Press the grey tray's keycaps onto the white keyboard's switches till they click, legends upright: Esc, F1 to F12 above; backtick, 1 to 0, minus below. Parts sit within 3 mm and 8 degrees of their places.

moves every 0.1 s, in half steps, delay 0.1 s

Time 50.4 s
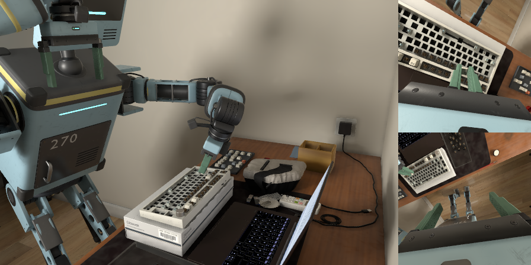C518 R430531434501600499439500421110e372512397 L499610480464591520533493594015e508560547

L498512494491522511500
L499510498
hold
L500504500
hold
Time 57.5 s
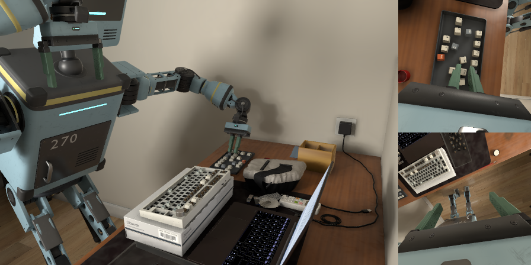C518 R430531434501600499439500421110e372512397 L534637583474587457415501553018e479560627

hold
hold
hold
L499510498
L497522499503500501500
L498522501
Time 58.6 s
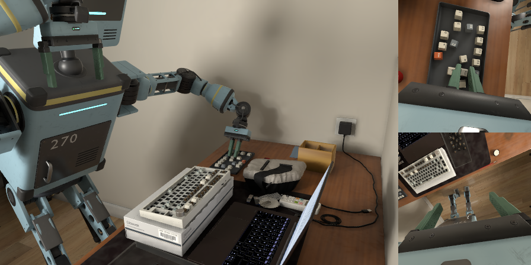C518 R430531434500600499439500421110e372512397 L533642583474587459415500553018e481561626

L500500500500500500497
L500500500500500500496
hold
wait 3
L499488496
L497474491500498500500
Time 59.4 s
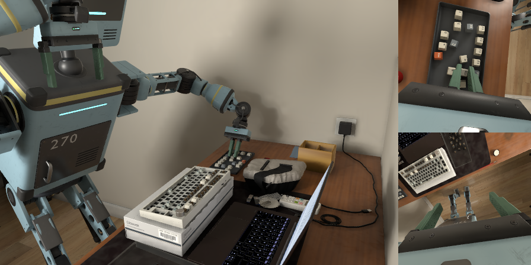C518 R430531434500600499439500421110e372512397 L533642583474587459415500553016e481561626

L491460473508484504500
L487452454518470509500
L482450434525458511500
L479454418527452512500
L476460411528448509500
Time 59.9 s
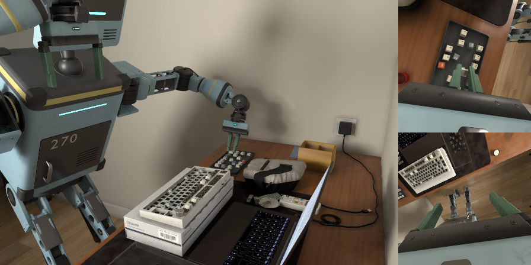C518 R430531434500600499439500421110e372512397 L531631573477590464407491535016e478558628

L475464405528444508500
L474468403526442508500
L474472403523442507500
L476474403524442502500e551508449
L474476403523440501500e557502437
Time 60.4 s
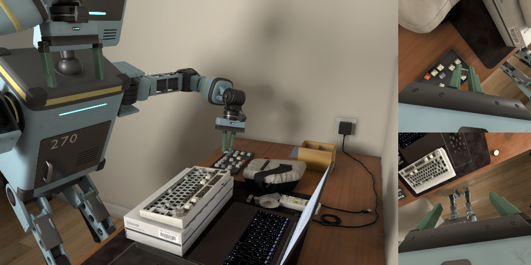C518 R430531434500600499439500421110e372512397 L523622548486596478404482481016e485560622

L473478401523438499500
L470480398523436499500
L468478393520434496500
L468480391521432493500
L467480389520430489500e549488363
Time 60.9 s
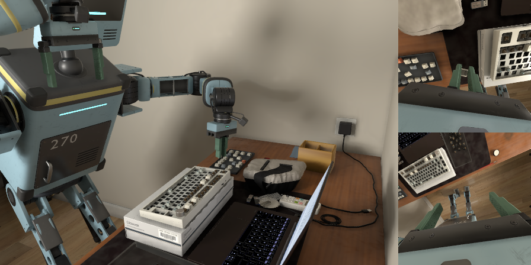C518 R430531434500600499439500421110e372512397 L516615520497600493430493429016e501561600

L464482386519428487500e538482354
L464482386516428484500e524484351
L461486384513428481500e509486349
L461486384512428479500e493482346
L459486383511430477500e475464342
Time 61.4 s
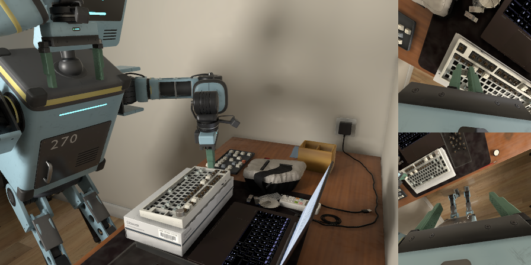C518 R430531434500600499439500421110e372513397 L506610489508599511490512401016e509558560

L457490384510432473500e456450344
L457492384507432470500e438456348
L457498386506434468500e419466354
L460502393504436469500e406478363
Re500498500 L464506411502440468500e401492381
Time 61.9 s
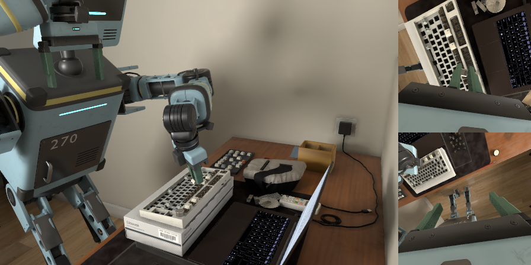C518 R430531434500600499439500421110e372513397 L495608458520594529555514418016e495547518

L470512430502446468500e405510405
L480516452499456473500e426524430
L488518470499468479500e450534458
L495516485e474530479
L497510492e492518494
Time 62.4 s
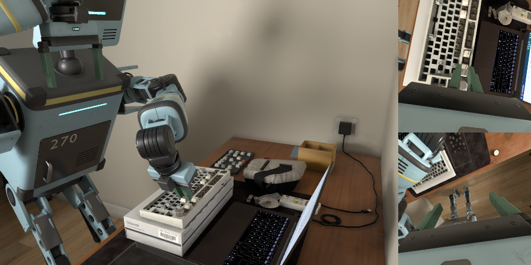C518 R430531434500600499439500421110e372513397 L488611441527587542588495452016e473551494

L502506499
L500506500500500500500
hold
hold
hold
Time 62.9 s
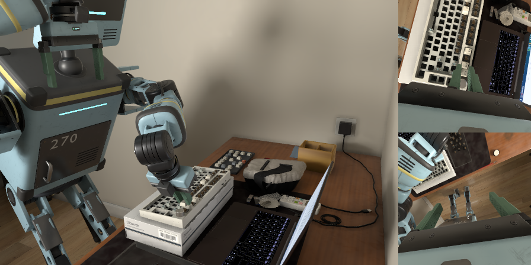C518 R430531434500600499439500421110e372512397 L487613440528586542588494453016e472553493

L502502499
L504506499
L502510499
L500514500
L500514500499500498500
L502512499
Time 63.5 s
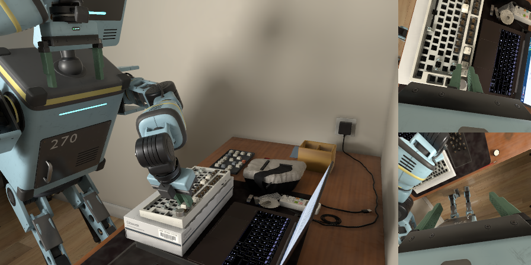C518 R430531434500600499439500421110e372512397 L488615440528587542588494453016e472555493

L502510499
hold
L500502500
Le504514501
hold
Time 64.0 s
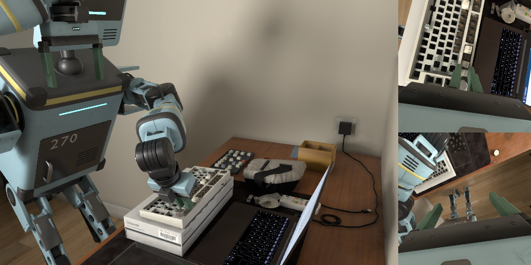C518 R430531434500600499439500421110e372512397 L488617440528586542588494453016e472556493

L500502500500498500503
hold
hold
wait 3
L499494498
L497484497
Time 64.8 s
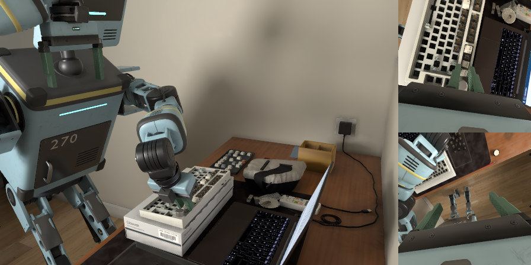C518 R430531434500600499439500421110e372513397 L488617439528586542588493454019e472558493

L497484497
L497492499
L500498500
hold
hold
L500500500500500500481
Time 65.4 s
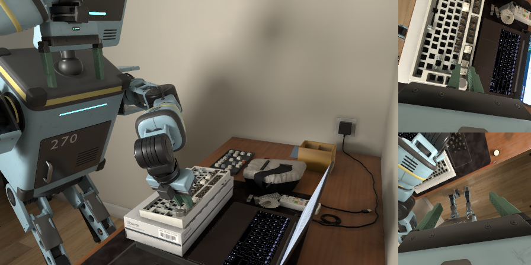C518 R430531434500600499439500421110e372513397 L487615439528586542588493454019e471556493

hold
hold
hold
L500504500
L500510500
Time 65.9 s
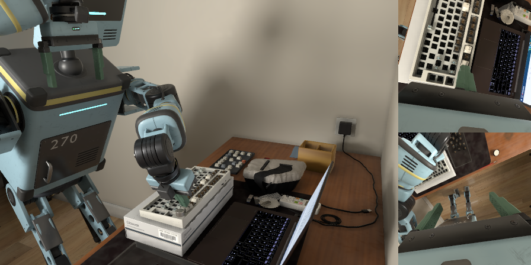C518 R430531434500600499439500421110e372513397 L487615439528586542588493454000e471556493

L503514501
L503518501
L503520503
L503526503
L503528503
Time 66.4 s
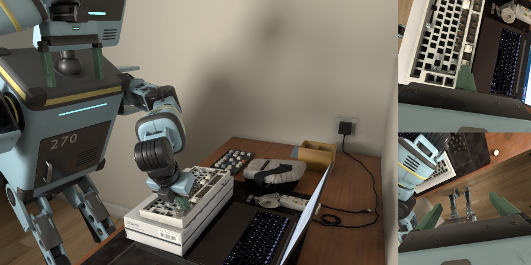C518 R429531434501600499439500421110e372512397 L487616439529586541588493454000e471558493

hold
hold
L504504505
L504482505
L506470511
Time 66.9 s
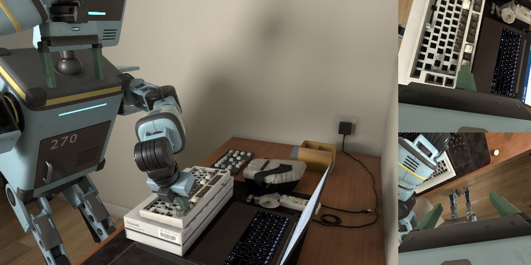C518 R430531434500600499439500421110e372513397 L488615439528586542588493454000e472557493

L506468517501500502500
L511472539504498507500e537474528
L518476561507494515519e550458542
L528482590511492521500e561444564
Re502500499 L531486612513490525500e564438578
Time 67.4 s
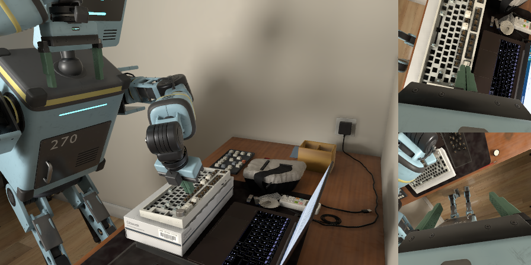C518 R430531434501600499439500421110e372513397 L491609450521587546590502456007e480550500

L533492624513488525500e558436584
L536498625512488523500e554454585
L536506625511490521500e556482591
L535510623510492518500e551492597
L536512625507492515500
